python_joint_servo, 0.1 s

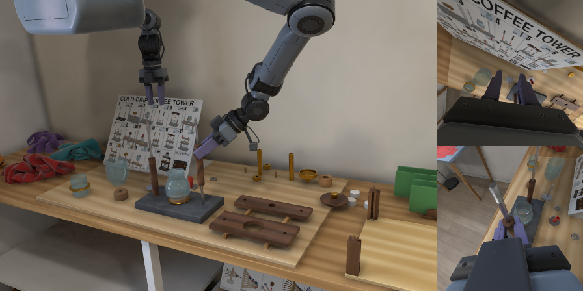R joints 65 35 -117 93 -39 30 11, 258 -74 209, -55 57 -60, 72 70 1, 20. L joints 84 56 -112 110 -66 -12 -8, 398 299 287, -1 0 -100, 49 -87 -1, 35. Torso joints 736. Base. Camera -488 -912 611, 66 67 -33, 70 -72 -7
right.servo_j([1.133, 0.614, -2.044, 1.622, -0.680, 0.520, 0.190])
right.gripper.move(0.020)
left.servo_j([1.460, 0.973, -1.951, 1.923, -1.152, -0.210, -0.144])
left.gripper.move(0.035)
torso.move(0.736)
base.move(0.000, 0.000, 0.000)

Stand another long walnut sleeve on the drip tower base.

right.servo_j([1.082, 0.567, -2.057, 1.522, -0.658, 0.536, 0.148])
right.gripper.move(0.000)
